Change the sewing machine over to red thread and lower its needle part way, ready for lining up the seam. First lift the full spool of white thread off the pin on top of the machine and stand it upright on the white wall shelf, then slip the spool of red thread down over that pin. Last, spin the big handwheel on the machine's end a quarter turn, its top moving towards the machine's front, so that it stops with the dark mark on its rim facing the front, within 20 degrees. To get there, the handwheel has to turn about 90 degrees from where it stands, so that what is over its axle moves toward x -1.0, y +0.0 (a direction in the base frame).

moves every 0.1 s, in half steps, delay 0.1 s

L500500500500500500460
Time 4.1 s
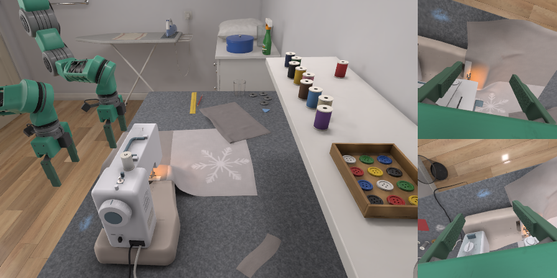C533 R388632406500600500506500600104e294571413 L415632453500600500506500600104e348579519

L502492508499500498460
L507478519500502496460
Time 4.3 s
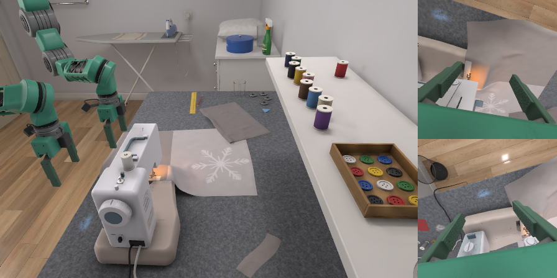C533 R388632406500600500506500600104e294571413 L416632453500600500506500600104e348579519

L512458539500504491500
L519440556499506489500
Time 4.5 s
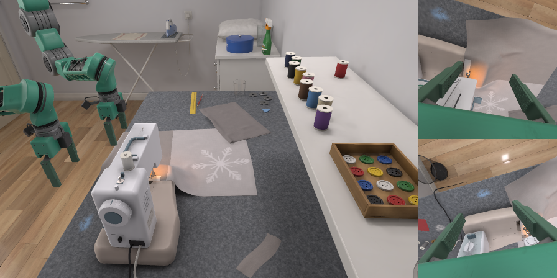C533 R388632406500600500506500600104e294571413 L416630455502600500507500600100e347579520

L524424571499506485460
L525418577499508485460
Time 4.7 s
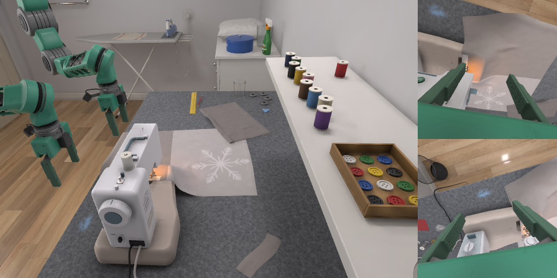C533 R388632406500600500506500600104e294571413 L418623461506600499509500600084e345579522

L525418577499508485467
L525416577499508485500
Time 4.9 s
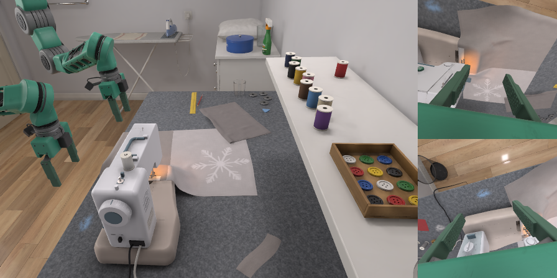C533 R388632406500600500506500600104e294571413 L421614470512599498512501599061e341579526

L526416576498506483500
L526418574498506483500
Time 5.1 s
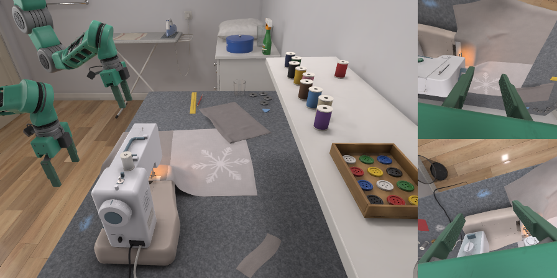C533 R388632406500600500506500600104e294571413 L423605477518598497515501599046e339578528

L522432563500506487500
L515448548499506489500
